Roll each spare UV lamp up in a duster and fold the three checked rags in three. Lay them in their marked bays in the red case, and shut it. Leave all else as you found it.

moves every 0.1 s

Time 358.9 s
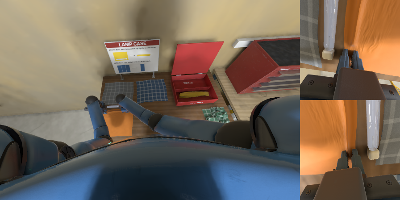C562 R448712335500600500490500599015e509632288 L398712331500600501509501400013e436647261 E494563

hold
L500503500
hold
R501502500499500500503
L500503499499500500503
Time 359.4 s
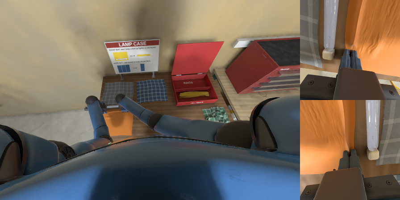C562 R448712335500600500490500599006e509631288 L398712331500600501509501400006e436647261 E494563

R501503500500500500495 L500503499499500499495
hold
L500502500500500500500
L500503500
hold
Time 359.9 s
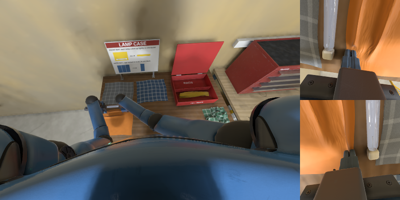C562 R448712335500600500490500599002e509631288 L398712331500600501509501400002e436647261 E494563

R501502500
L500502500
R501503500
L500503500
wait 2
R501499500 L500498500
R500494500 L500494501
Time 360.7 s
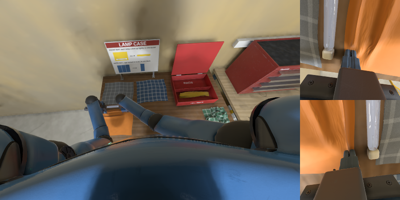C562 R449711334500600500490500599002e510631287 L399711331500600500509500400002e436647260 E494563

R499489502 L499490502500499500500
R500488503 L499488503
R500488504 L500488504
R500490506 L500489505499500500500
R499492510 L499492509
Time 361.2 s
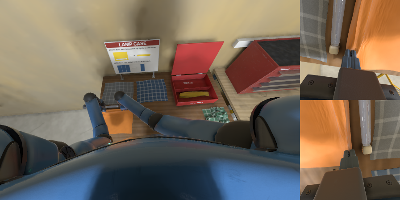C562 R448706337500600500490500599002e510631288 L398705334500600500510500400002e435647262 E494563

R499494513 L498494512
R498495515 L498495514
R498497514 L498497514
R499500512 L499500512
R499503511 L499503510
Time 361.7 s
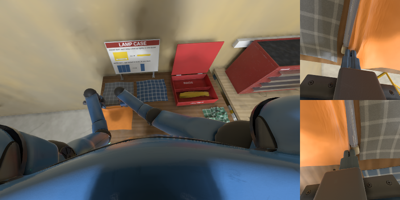C562 R447704344500600500490500599002e507627293 L398704340500600499510499400002e433645268 E494563

R499505509 L499505509
R500505507 L500505507
R500503504 L500503504
hold
hold
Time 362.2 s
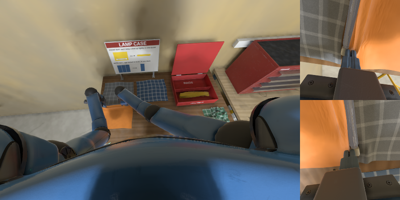C562 R447706347500600500490500599002e504623296 L397706343500600500510500400002e432644271 E494563

hold
hold
hold
R500496500 L500497500
R500492500 L500493500
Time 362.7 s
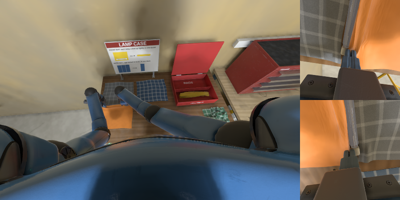C562 R447705347500600500490500599002e505624296 L397705343500600500510500401002e432644271 E494563

R500490500499500500500 L500490500
R501491500 L500490501
R500494503 L500494502
R500498505 L500498505
R499499508 L499499508
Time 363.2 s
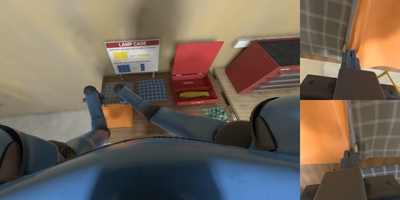C562 R447702348500600499490501599002e505623297 L397702345500600500510500401002e431643272 E494563

R499500509 L499500509
R500502507 L500503506
R501505502 L500505502
R500507499 L500507499
R500507498 L500507498
